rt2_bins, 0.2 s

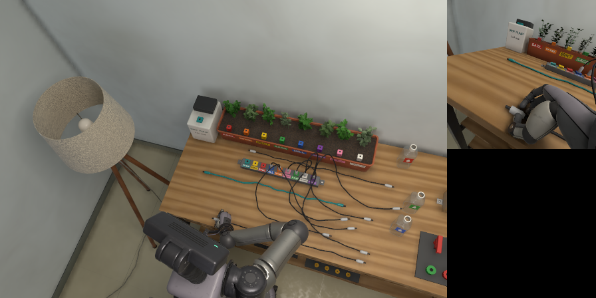R 327 112 805, 0 54 -84, 100 0 0, 6, tips 15 26 89, 15 52 90, 5 36 62, -8 34 55. Base. Camera -33 -305 2460, 38 27 -89, 33 -93 -15

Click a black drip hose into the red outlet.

0 128 128 126 128 128 128 225 128 127 129 127 131 129 128 128 128 128 128 128 128 128 128
